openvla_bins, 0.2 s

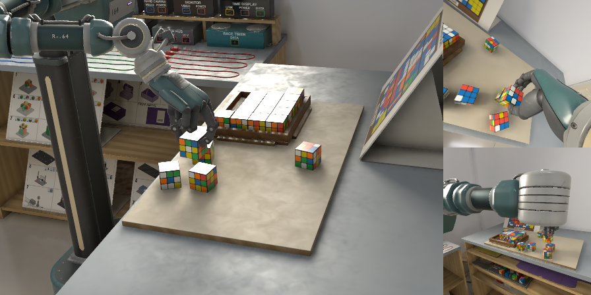R -57 -21 1222, 5 89 45, 91 15 -39, 38, tips 15 20 124, 24 73 125, 7 73 125, -10 42 56, -22 42 51. Base. Camera 657, -6 -89 -46

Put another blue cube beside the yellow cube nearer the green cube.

138 109 162 125 78 102 61 128 128 128 128 128 128 128 128 128 128 128 128 128 128 128 128 128 128
